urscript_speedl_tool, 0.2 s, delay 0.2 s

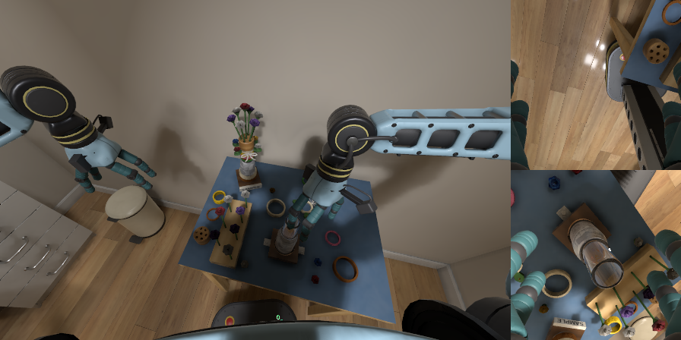R 132 407 184, -9 96 -25, -78 -22 -58, 88, tips 19 -51 131, 19 52 131, -19 52 131, -19 -52 131. L -325 369 266, 0 100 0, 100 0 7, 112, tips 19 66 131, 19 -66 131, -19 -66 131, -19 66 131. Base. Camera 649, 0 78 63, 100 0 0

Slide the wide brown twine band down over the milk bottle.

speedl(in_tool([0.054, -0.071, 0.064, -0.18, 0.46, 0.50]), a=5) # right
rq_move(55) # right
set_thumb([0.000, 0.000, 0.000]) # right
set_index([0.000, 0.000, 0.000]) # right
set_middle([0.000, 0.000, 0.000]) # right
set_ring([0.000, 0.000, 0.000]) # right
speedl(in_tool([0.000, 0.000, 0.000, 0.00, 0.00, 0.00]), a=5) # left
rq_move(0) # left
set_thumb([0.000, 0.000, 0.000]) # left
set_index([0.000, 0.000, 0.000]) # left
set_middle([0.000, 0.000, 0.000]) # left
set_ring([0.000, 0.000, 0.000]) # left
set_base([0.000, 0.000, 0.00])
